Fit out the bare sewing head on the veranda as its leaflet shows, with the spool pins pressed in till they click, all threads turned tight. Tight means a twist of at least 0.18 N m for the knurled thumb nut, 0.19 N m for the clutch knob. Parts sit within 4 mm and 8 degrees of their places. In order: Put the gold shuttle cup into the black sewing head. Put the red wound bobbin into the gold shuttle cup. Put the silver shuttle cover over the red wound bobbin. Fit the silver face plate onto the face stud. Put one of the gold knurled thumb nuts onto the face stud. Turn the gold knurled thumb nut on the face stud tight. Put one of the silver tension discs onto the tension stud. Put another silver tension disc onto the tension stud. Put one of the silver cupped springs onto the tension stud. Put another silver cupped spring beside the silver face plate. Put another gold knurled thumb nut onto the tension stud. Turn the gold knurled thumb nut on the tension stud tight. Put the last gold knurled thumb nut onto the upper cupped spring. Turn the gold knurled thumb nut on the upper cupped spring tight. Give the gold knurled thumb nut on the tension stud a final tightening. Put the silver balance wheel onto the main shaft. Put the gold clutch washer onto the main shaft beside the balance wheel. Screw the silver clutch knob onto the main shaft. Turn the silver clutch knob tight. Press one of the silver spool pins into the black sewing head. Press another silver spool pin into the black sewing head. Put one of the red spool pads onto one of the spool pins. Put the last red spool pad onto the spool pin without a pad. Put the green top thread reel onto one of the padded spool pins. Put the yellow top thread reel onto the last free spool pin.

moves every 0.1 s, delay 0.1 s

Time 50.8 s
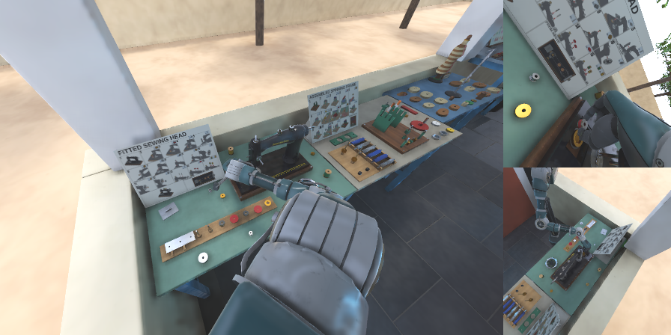C551 R483680379525595520443497582007t516531624i515561626m507544565r490543558l478541552e554619306 E443550

R513505503499508498500
Rt500505499i501495499
Rt500504499i501496499m500500501r500499501l500500501
Rm500500502r500499502l500499502
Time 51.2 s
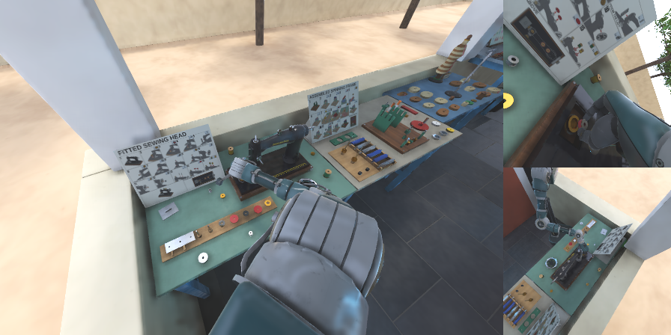C551 R490682381529594514454501589007t516531624i515562626m507544565r490543558l478541552e554619305 E443550

hold
R500503499501499500500m500500502
R499506499502499501500
R499507498
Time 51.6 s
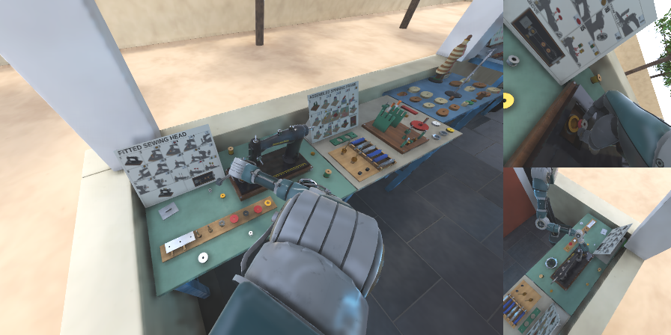C551 R490683381529594515454500589007t515531624i516562626m507544567r490542560l478540554e553620304 E443550

R500506498501500500500
R500507499
R500508499
R500505499
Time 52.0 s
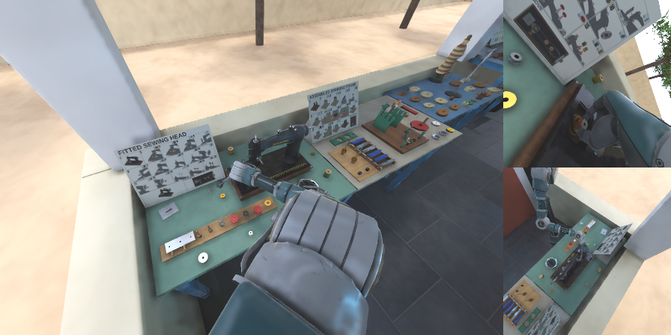C551 R489686381529594516454499589007t515531624i516562626m507544568r490542560l478540554e552621303 E443550

hold
hold
Rt500502500i500498500
Rt501500500i500499500
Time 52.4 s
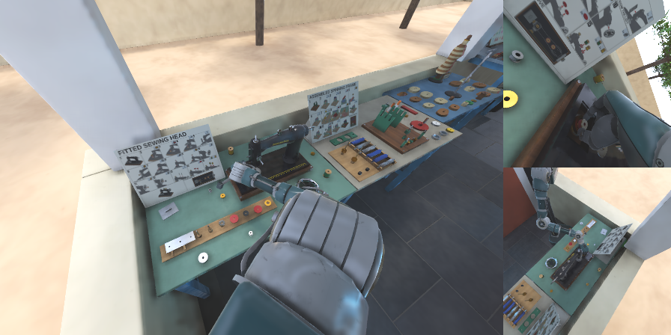C551 R489687381529594517454499589008t515530624i516562626m507544568r490542560l478540554e552621303 E443550

R501499499t500499500i500501500
Rt500498500i500502500
Rt500498500i500503500
R500498499t500497500i500503500
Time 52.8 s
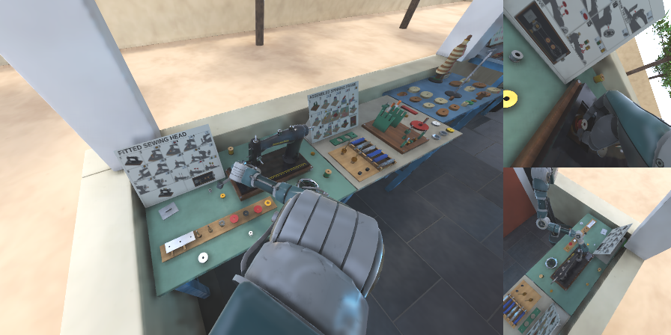C551 R489687381529594517454499589010t515529624i516563626m507544568r490542560l478540554e552621303 E443550

R500490498t500492500i500511500m500500502r500500502l500500502
R499481498t500491500i500511500m500499504r500499504l501499503
R496478497500498500500r500499505
R491482494500494500500m499500504r500499503l501499503
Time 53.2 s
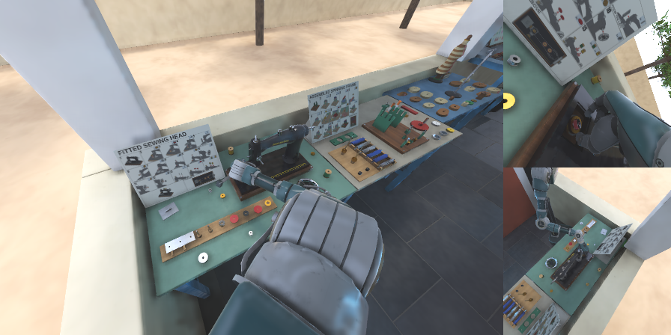C551 R489682381529594517453499588023t515521624i516574626m507544571r490541563l478539556e553620304 E443550

R478489488500487500500r500500502
R465495483500480499500
R456498479500475499500m500500501r500500501l500500501
R453501477499473500500i499499499
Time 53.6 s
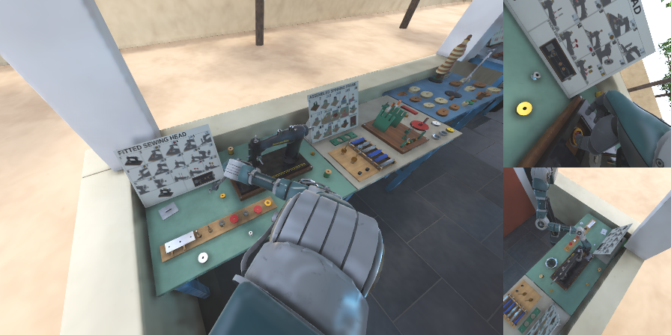C551 R478679376525594522435499576026t515519624i516576626m506544574r490541565l479539559e554619306 E443550

R452503476499472500500
R452503476500472500500
R453503476500472500500
R453503475499472500500
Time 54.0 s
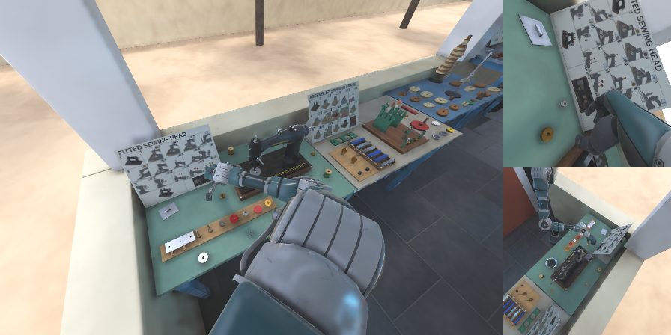C551 R455680366514594531409500541026t515518624i515575625m506544574r490540566l479539559e547617312 E443550

R454502475499472500500
R455501474499472500500
R456500473499472500500
R457499472499472501500
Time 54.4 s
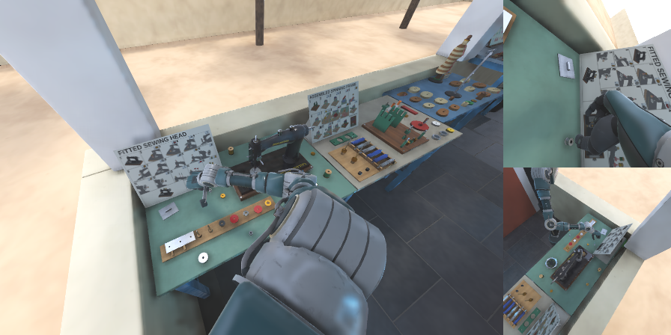C551 R436681355502594533400502501026t515518624i515575625m506544574r490540566l479539559e536614319 E443550

R458498471499471501500
R459498469500471500500
R459498469500472500500
R460501470499473501500
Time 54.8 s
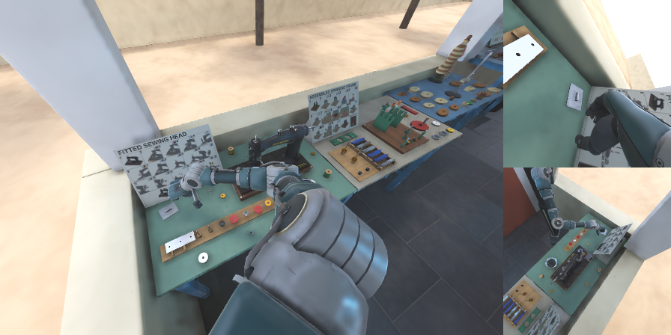C551 R418681343489594531408502461026t515518624i515575625m506544574r490540566l479539559e522611323 E443550

R464506475499476501500
R471512482499481500500
R480515490500488500500
R488516496500494500500
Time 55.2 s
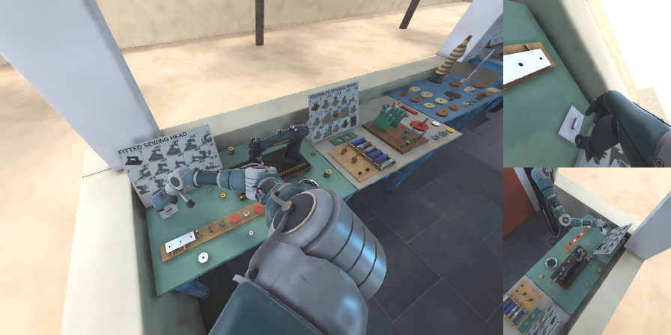C551 R407684336481595526421501439026t515518624i515575625m506544574r490540566l479539559e510611321 E443550

R496510499
hold
R501499500
hold
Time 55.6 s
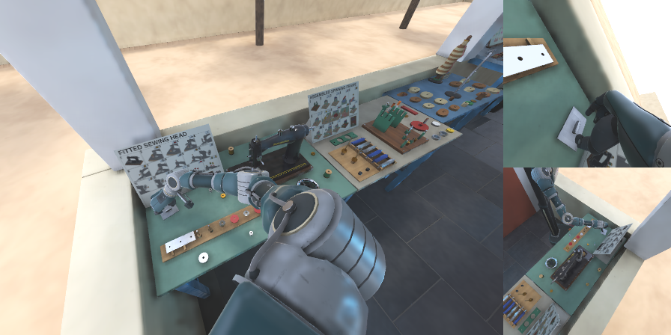C551 R405688336480595525423501436026t515518624i515575625m506544574r490540566l479539559e504613318 E443550

R500501499
R498507501
R496514504
R495518504
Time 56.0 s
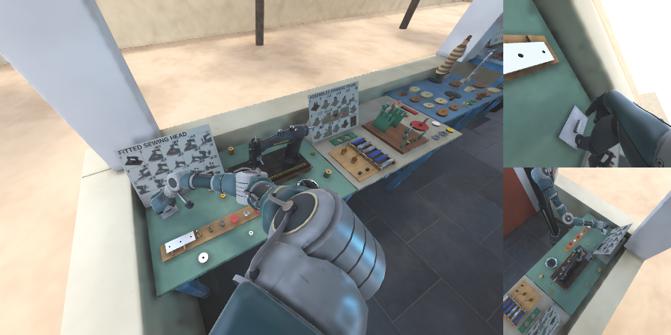C551 R404691337480595525423501436026t515518624i515575625m506544574r490540566l479539559e501613316 E443550

R495517503
R498510501
R500503500
hold
